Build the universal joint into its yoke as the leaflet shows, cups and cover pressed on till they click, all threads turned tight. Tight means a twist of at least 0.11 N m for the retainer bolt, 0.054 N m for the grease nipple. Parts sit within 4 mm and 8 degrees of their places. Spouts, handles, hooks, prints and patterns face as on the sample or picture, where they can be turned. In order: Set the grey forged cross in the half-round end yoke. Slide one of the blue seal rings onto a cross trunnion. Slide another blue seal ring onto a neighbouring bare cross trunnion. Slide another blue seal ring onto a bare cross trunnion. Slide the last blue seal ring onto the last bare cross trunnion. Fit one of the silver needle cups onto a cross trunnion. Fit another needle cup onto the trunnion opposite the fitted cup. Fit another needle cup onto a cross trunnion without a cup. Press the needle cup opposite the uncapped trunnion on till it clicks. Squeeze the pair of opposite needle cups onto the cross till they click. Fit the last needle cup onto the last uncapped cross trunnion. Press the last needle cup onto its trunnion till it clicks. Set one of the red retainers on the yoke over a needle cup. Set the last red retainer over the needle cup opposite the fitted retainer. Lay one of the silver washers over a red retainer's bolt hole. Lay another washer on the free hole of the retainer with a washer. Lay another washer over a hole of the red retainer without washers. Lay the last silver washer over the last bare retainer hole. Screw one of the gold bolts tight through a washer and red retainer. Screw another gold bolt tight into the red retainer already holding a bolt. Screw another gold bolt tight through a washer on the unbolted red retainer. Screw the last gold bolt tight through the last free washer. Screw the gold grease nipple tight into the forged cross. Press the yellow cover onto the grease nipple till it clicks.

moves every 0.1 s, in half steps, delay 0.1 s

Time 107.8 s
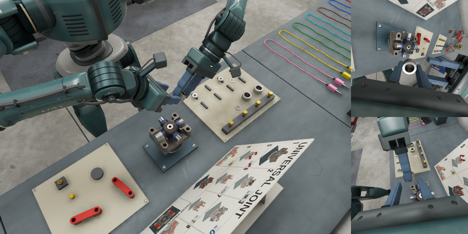C556 R503625354555571544562501421042e400594313 L509631356444571456445429456034e557593453

R519522515
R519524515
R517524513
R515520513
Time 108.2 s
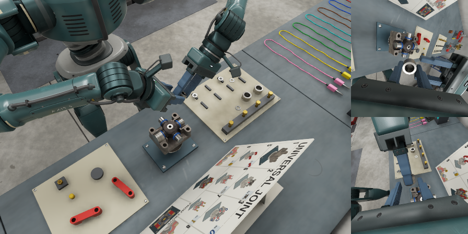C556 R506630357555571544562501421042e404596313 L509631356444571456445429456034e557593453

R510512507
hold
hold
R500500502500500500486
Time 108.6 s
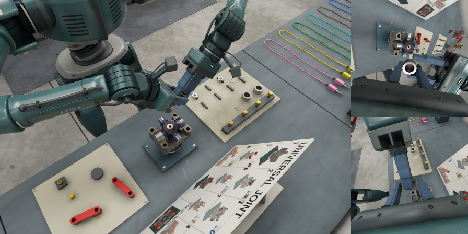C556 R508632358555571544562501421042e405596313 L509631356444571456445429456034e557593453

hold
hold
hold
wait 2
L498500500500500500511
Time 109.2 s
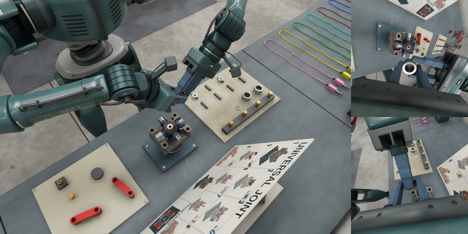C556 R508632358555571544562501421034e405596313 L509631356444571456445429456034e557593453

hold
L500500500
hold
L502498502
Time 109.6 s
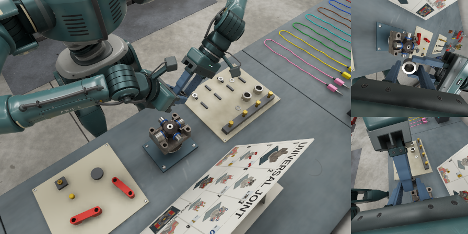C556 R508632358555571544562501421034e405596313 L509631356444571456444429456045e557593453

L506494504
L512486507
L517478511
R500498500504504502500 L531484522502500496500
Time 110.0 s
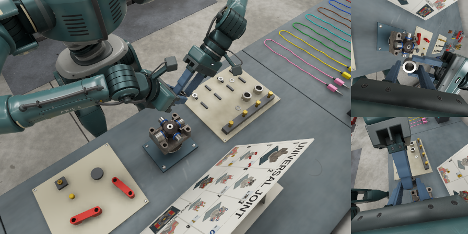C556 R508632358555571544562501421034e405596313 L510629357444571456445429456045e557592455

R500496498507510508500e500486500 L554502533509500489500
R502494498513524519500 L573524543515500481500
R508492499520540531500 L585544545517500477500
R512498499525554542500 L589558548520500475500
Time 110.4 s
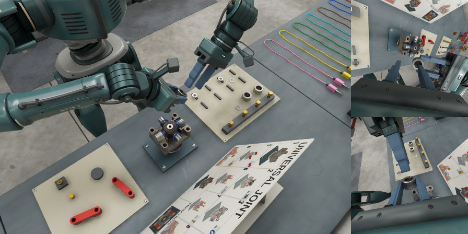C556 R508631358554572543555509417034e406593314 L520629363450577460440436452045e557590459

R516502497529564548500e541452517 L591564548520500475500
R516512499529570548500 L587566548520500475500
R514516497527572548500 L585568547520500475500e499502510
R512518497525574546500 L585566543520500473500
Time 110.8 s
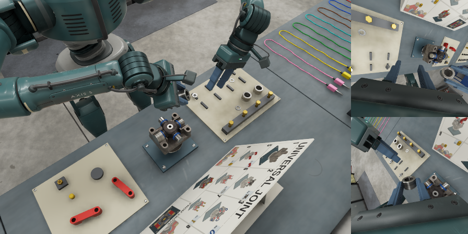C556 R512633357545583534500538408034e416583318 L541644374466590473429457444045e557592464

R510520497523578544500 L585566543520500473500
R508522497519580541500e540462527 L585568545520500475500
R508522497518580539500e540464529 L585568545520500475500
R506522496516582537500e540468531 L583562543520500475500
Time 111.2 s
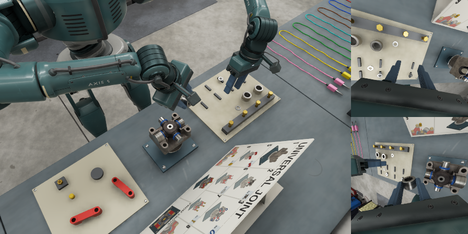C556 R514637357533591526441541431034e424576323 L558658384483598487423478439045e557593464

R504522496514584535500e540476531 L578556541517500477500
R504522494510584533500e540476533 L564542534513500481500
R504522496508586533500e540478535 L545526523509500487500
R502522494506586530500e540480537 L523512511504500492500
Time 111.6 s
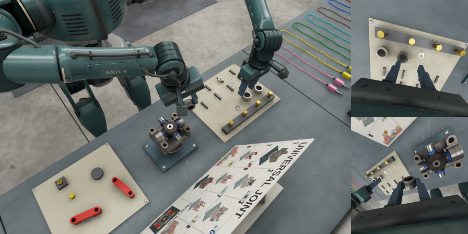C556 R515642355522596516405525482034e432571330 L573669392497600498422497438045e557595463

R500524494502588528500e538486536 L510504505
R498524494499588524500e536484538
R498524494497588522500e536488538
R498520494495582520500e534492538
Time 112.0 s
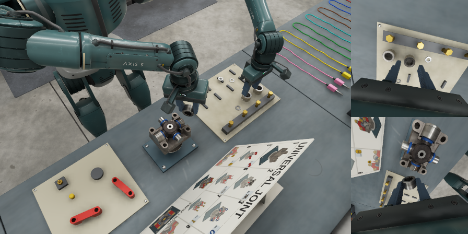C556 R515647354510599507410506543034e440568338 L575670393500600500422500438045e557595463

R496518494493574518500e530496534
R494518496493554512500e521498523
R496516496e509502509
R496514498500506500500e502504500
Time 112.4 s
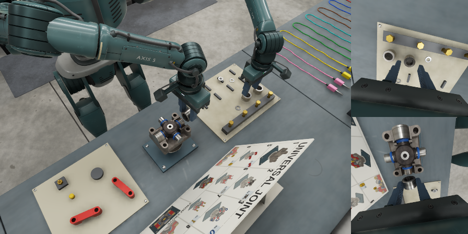C556 R514651353500600500438501578034e445568343 L575670393500600500422499438045e557595463

hold
hold
L500500500
hold
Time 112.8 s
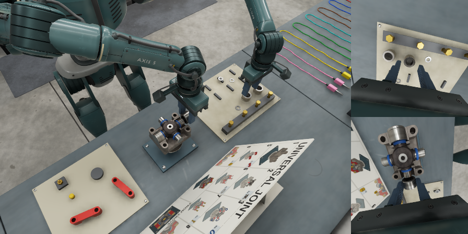C556 R514652353501600500438500579034e445568342 L575670393500600500422499438045e557595463

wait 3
L500502500
R500500498 L500508500
R498502498502500500500 L500512500
L498512502
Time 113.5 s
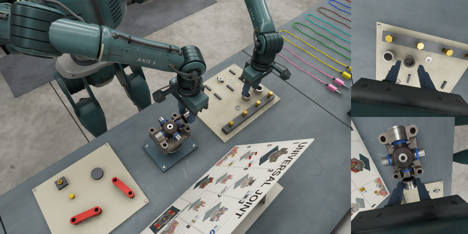C556 R514652352501600500438500579034e444569342 L575671393500600500422499438045e557596463

R498502500 L498512502
L500512502
R500502498 L502512500
R500502498 L500512498
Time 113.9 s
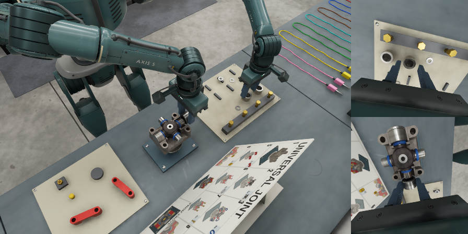C556 R513653352501600501438500578034e444569342 L575674393500600500422499438045e557597463

R500504500 L500512500
L500512500
R498502500 L500512500
R498502498 L500512500
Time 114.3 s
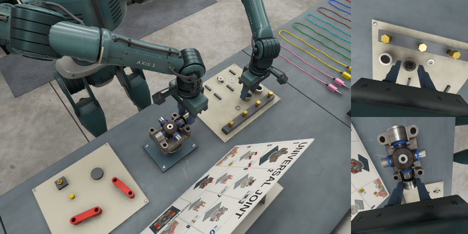C556 R513654352501600501438500578034e444569342 L575676393500600500422500438045e557598462

R496500496 L500510500
R494500496 L500510500
R494500496 L498510500
R492500494 L498508500
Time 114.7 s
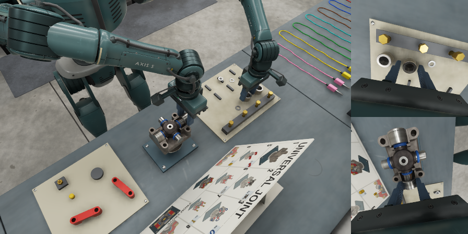C556 R512654352501600501438500578034e444569341 L575678393500600500422500438045e557598462

R490498493
R490498493
R490500493
R500500500 L500500500
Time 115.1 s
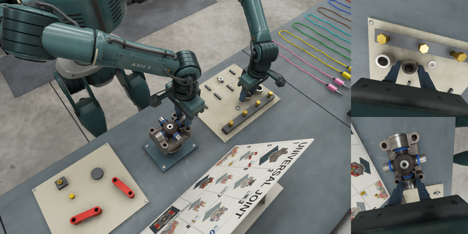C556 R511653350501600501438500578033e442568339 L575679393500600500422500438045e557599462

hold
hold
hold
hold
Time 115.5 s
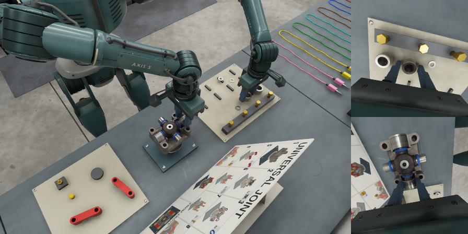C556 R511653351500600501438500579033e442568340 L575679393500600500422500438045e557599462

hold
R506502504
R512504507
R513504511
R513502511
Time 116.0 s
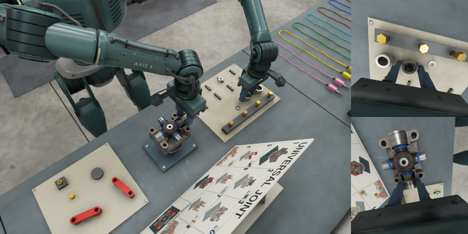C556 R512654352500600501438500579033e443569341 L575679393500600500422500438045e557599462

R510498507
R506494502
R502492500
R500494500
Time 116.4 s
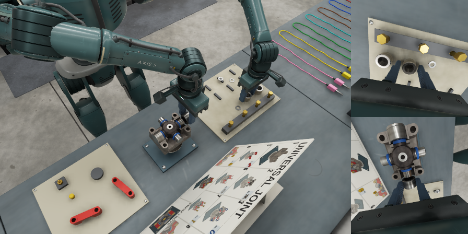C556 R514653353501600501438500578033e445570342 L575679393500600500422500438045e557599462

hold
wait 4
R498500498500500502500
R496500498498500504500
R494502498496500506500
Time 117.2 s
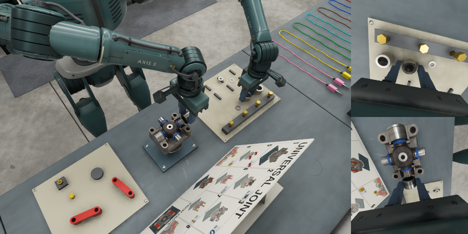C556 R514653353500600501438499578033e445569342 L575679393500600500422500438045e557599462

R496506498
hold
R500504500
hold
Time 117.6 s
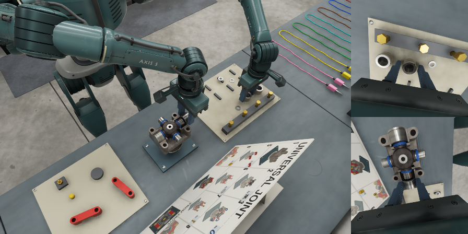C556 R513654352498600499438500579033e445570342 L575679393500600500422500438045e557599462

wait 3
R496500498
R494500494
R491500491
R491500491
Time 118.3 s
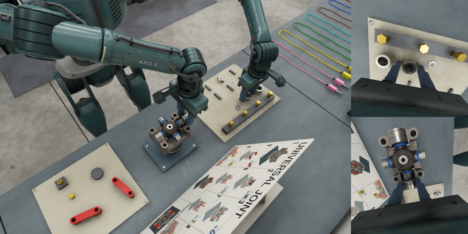C556 R512654352498600499438500578033e445570342 L575679393500600500422500438045e557599462

R490500493
R490500493
R491500491
R491500491
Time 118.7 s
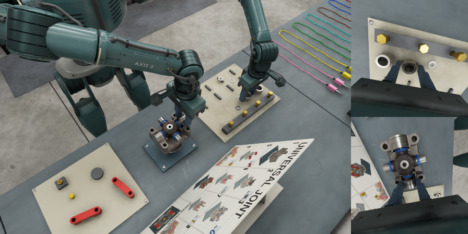C556 R510654350498600499438500579033e443569340 L575679393500600500422500438045e557599462

R492500494
hold
hold
hold
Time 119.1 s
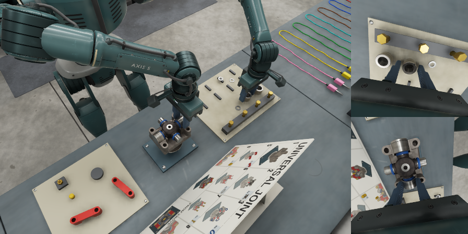C556 R509654349498600499438499578033e442569339 L575679393500600500422500438045e557599462

R498500498500500500510 L500500500500500500483
R498500498500500500509
hold
hold
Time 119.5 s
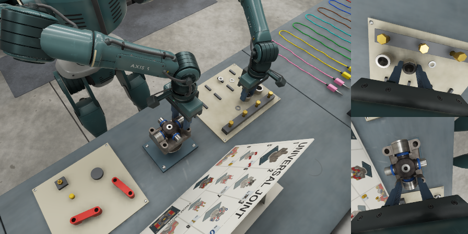C556 R509654349498600499438499579042e442569339 L575679393500600500422500438034e557599462

hold
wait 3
R500482500
R500466502500496498503 L500498500
R500466502502474494500e482482493 L500486500
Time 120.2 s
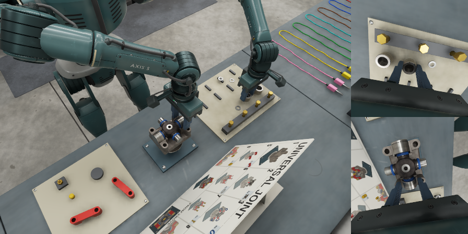C556 R509651349498600499438500578042e441567339 L575679393500600500422500438034e557599462

R500476502507446488500e475492480 L500470500
R500480504509426485500 L500450500
R498480504507416480500 L494434496
R498478504505412476500 L469432482494500508500
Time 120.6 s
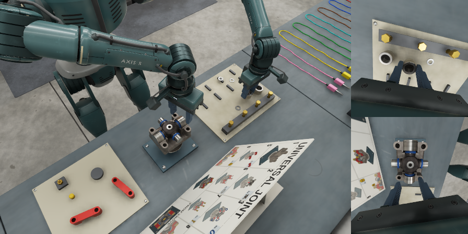C556 R509646350506600505412503548045e434567333 L575672393500600499422499438034e557595464

R498476504504412474500e456516461 L440438466487500517500
R496478504500414472500e458516465 L421444457483500523500
R498478506496414470500e458520467 L415444453482500525500
R496478506494414470500e458526467 L411444450482500525500
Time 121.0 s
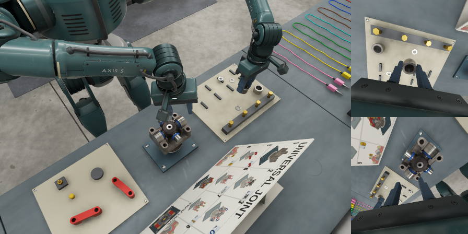C556 R508641351520597515403521488045e425571325 L562659386488599490422484439034e557593465

R496478506492416467500e460528469 L409444450480500527500
R496476504488418463500e458528471 L409446450480500525500
R496476506486418461500e458532473 L409448450480500525500
R494476506482420461500e463530478 L407448448480500525500
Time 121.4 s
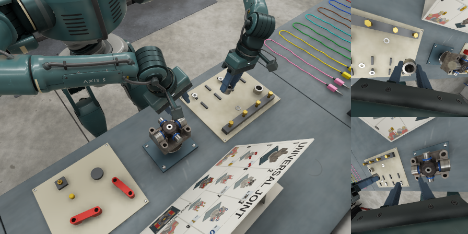C556 R508636352532592524435540435045e417577319 L544647375471593477427463442034e557592463

R494478506481420459500e463532480 L407450448480500527500
R494478506477422456500 L407452450480500525500
R494478506475424454500 L407454450482500525500
R494476506473428452500 L413460452483500523500
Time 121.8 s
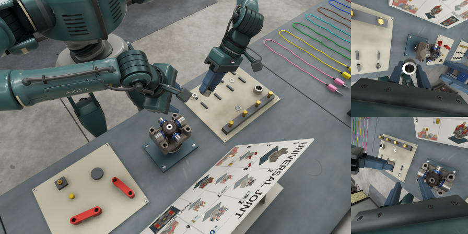C556 R506631353543584533494539408045e409584315 L524637365455582465435443449034e557592458

R494478504473430452500 L423470457485500521500e498500470
R492478505471436452500 L444480468487500515500
R492482505473444456500 L463490482491500509500
R492488505478460467500 L483496491
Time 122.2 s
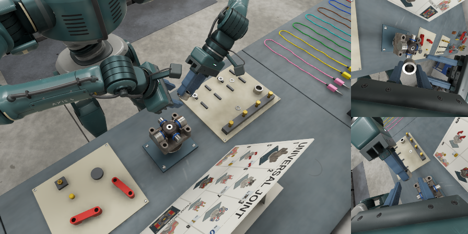C556 R505627354553574541547514413045e402592313 L510631357445572457444430455034e557593453

R496494504487474479500
R498498500495488492500
R500500500498496498500
Re498492500
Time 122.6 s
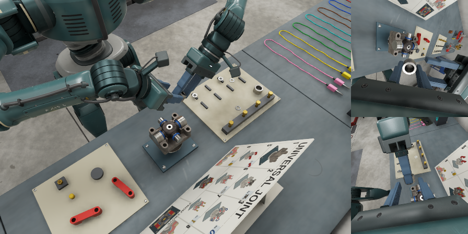C556 R504625355555571544562500422045e401594313 L509631356445571456444429456034e557593453

hold
hold
hold
hold
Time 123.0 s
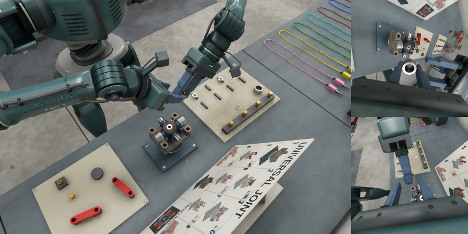C556 R504626355555571544562500422045e400593313 L509631356445571456444429456034e557593453

R506506504
R511512511
R517520515
R521524515
R519524515
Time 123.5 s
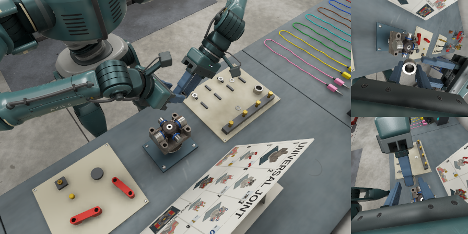C556 R507628357555571544562500422045e404595313 L509631356445571456444429456034e557593453

R515520511
R508510506
R502504502
R500500500
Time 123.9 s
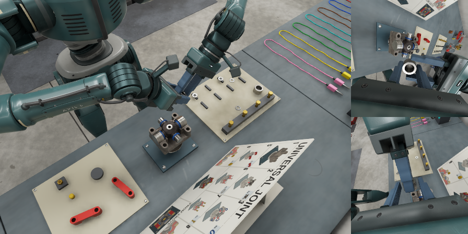C556 R509632359555571544562500422045e406596314 L509631356445571456444429456034e557593453

R500500500500500500483
hold
hold
hold
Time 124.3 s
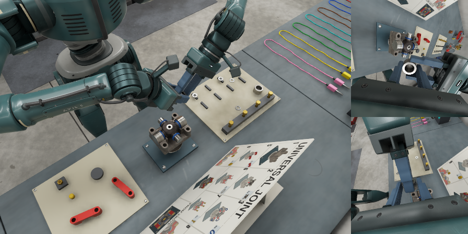C556 R509632359555571544562500422034e406596314 L509631356445571456444429456034e557593453

hold
hold
L500500500500500500511
hold
hold
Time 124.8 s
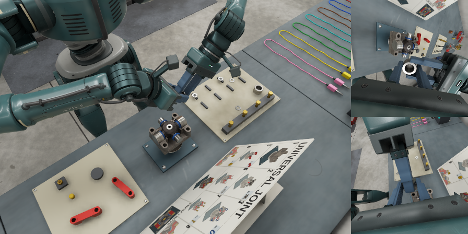C556 R509632359555571544562500422034e406596314 L509631356445571456444429456039e557593453

hold
L502498502
L506494504
L511484509
L519474515
